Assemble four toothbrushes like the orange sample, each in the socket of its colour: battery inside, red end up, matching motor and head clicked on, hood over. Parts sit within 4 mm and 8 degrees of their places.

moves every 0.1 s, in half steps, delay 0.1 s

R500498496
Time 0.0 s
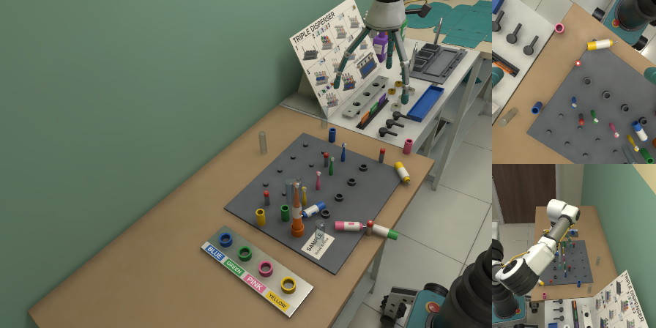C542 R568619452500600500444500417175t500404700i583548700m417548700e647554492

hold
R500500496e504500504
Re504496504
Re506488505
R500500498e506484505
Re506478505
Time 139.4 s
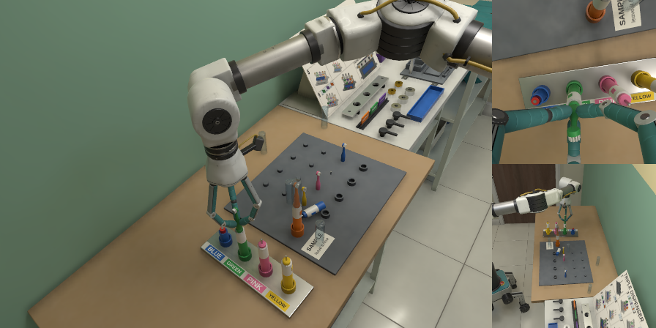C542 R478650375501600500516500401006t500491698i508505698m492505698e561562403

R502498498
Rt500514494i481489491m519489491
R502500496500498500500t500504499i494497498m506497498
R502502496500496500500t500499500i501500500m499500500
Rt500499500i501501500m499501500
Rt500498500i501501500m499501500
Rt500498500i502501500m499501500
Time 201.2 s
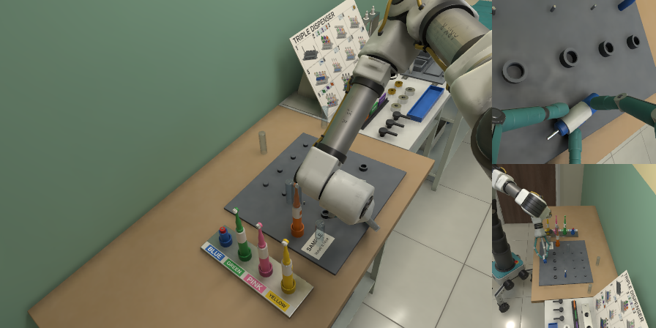C542 R550680399525581553596471499030t500486699i524514700m482512699e571559411

R500446500488500503500e577450490
R495408508473498505500e638416472
R484384517459496508500e670398451
R458378536449494511500e665406440
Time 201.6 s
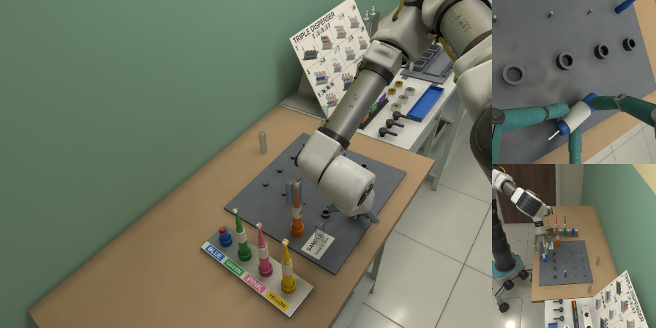C542 R550674400524584548596472501030t500486699i524514700m482512699e580552410

R428386555444494514500e626440446
R394414572442492516500e561484474
R374442578440492518500e504518502
R358466570440490518500e453546527
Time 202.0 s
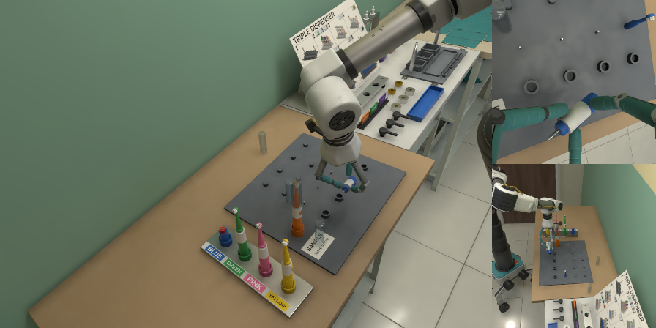C542 R540656405518596521597479511029t500486699i524514700m482512699e603541402

R352476555440490520500e426560537
R346478533442490520500
R346478513442492520500
R346478491443492522500
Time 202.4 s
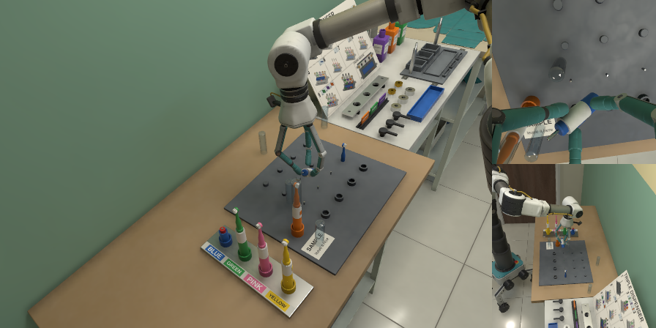C542 R516652414508599487598494521029t500486699i524514700m482512699e593549407

R350482471443494522500
R358484450445494523500
R368484432445494523500
R381492420447494523500
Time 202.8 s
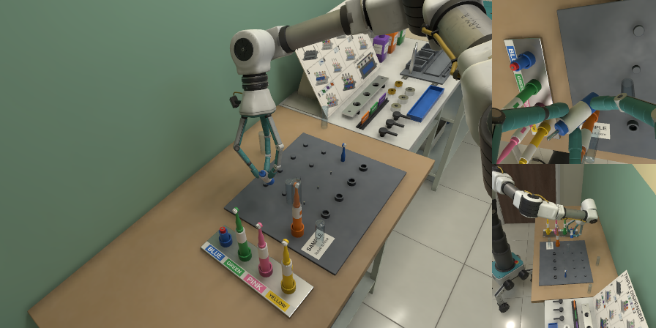C542 R490648408499590456596513523029t500486699i524514700m482512699e573558411

R396502415447496523500
R417522423454498521500
R438542439460498518500
R462552462470500515500
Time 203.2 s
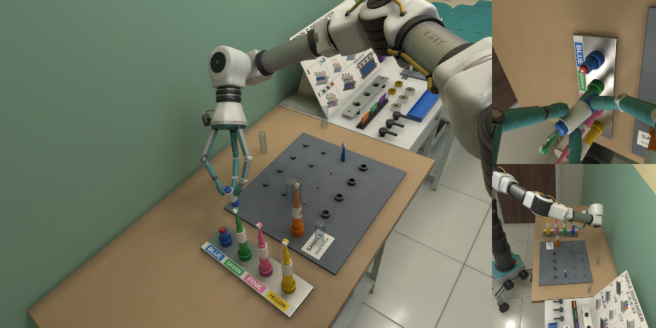C542 R471647394491572431593531520029t500486699i524514700m482512699e557565411

R480550478477500512500
R495534489
R501516494
hold
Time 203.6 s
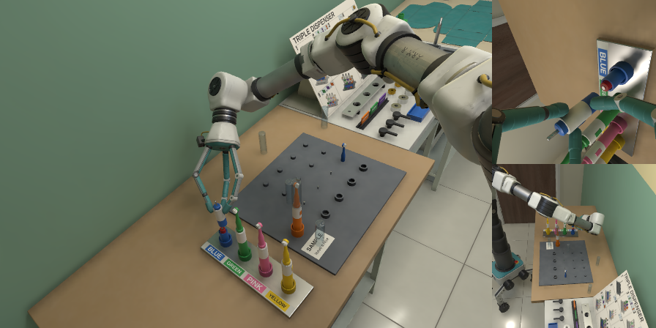C542 R465655388487560421590540515029t500486699i524514700m482512699e549571409

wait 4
R504496496
hold
R504496496
R504496496
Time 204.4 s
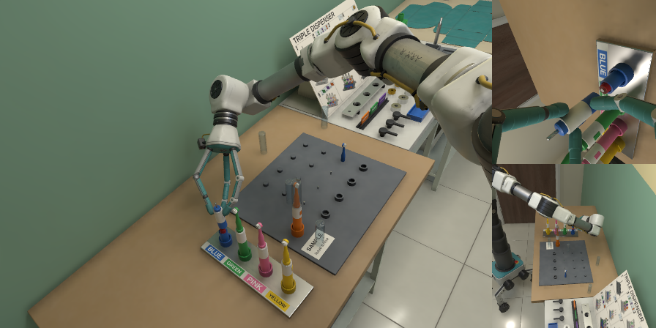C542 R465656388486559421590541515029t500486699i524514700m482512699e549571409

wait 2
R502506496503500506500
R500518498505500513500
R500526498505500513500
R500528498
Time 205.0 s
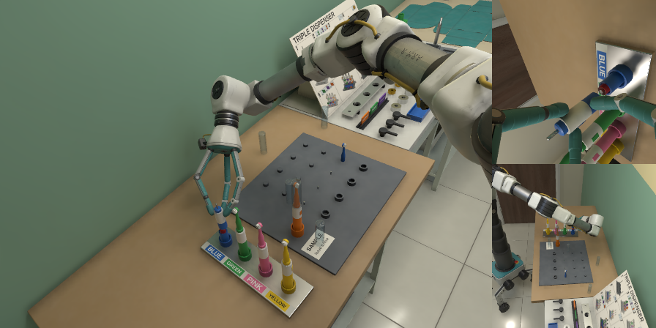C542 R465657388485560421589543515029t500486699i524514700m482512699e550571409

R500520496
R502510496
hold
hold
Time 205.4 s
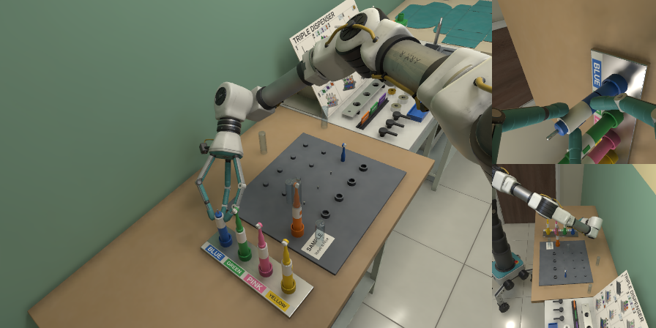C542 R465661388483560422588546516029t500486699i524514700m482512699e549573409

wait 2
R502496496500500498500t500501500m502498500
R502496496500502498500t500499500m501500500
Ri501501500m499500500
R502496496502500498500t500498500i502501500m498501500
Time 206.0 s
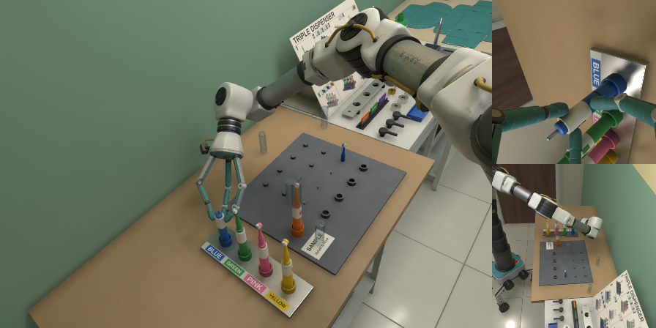C542 R465661388483560422588545515030t500486699i524514700m482513700e549572409

R502494496512496501500t500498500i503502500m498501500
R501490492524492504500t500497500i503502500m497501500
R501486488542488504500t500488500i506503500m494503500
R502482482556484504500t500488500i504502500m495501500
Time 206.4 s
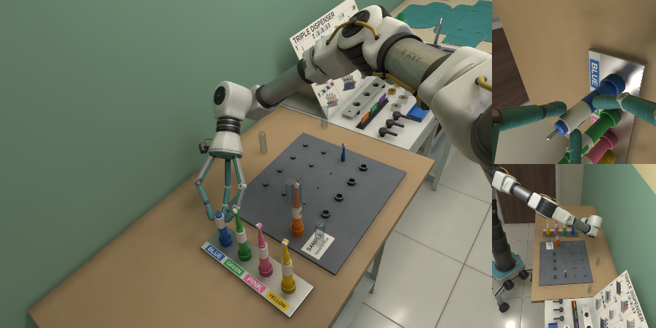C542 R465661388484564425588544519036t500483699i527516700m480514700e551571410

R502480480566480501500i501500500
R500480478572478499500i498499500
R498484478573476497500i497498500
R498486480573474495500i496498500
